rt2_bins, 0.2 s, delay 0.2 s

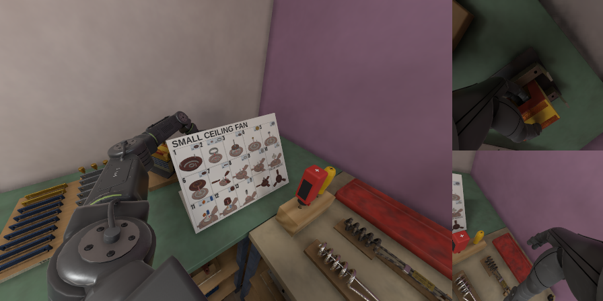R 399 -85 1301, 0 0 -100, 100 0 0, 81, tips 13 -11 103, 20 89 104, 5 90 105, -8 34 56, -18 32 51. L 590 582 927, 89 -42 -17, 16 -7 98, 28, tips 13 -19 104, 20 -60 105, 5 -59 105, -8 -34 56, -18 -33 50. Base. Head 41 35. Camera 111 59 1338, 61 54 -58, 66 -75 0

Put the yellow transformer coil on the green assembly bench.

0 128 128 128 128 128 128 0 128 128 128 128 128 128 128 128 128 128 128 128 128 128 128 128 128 128 128 128 128 216 128 126 128 128 132 128 128 131 128 128 128 128 128 128 128 128 128 128 128 128
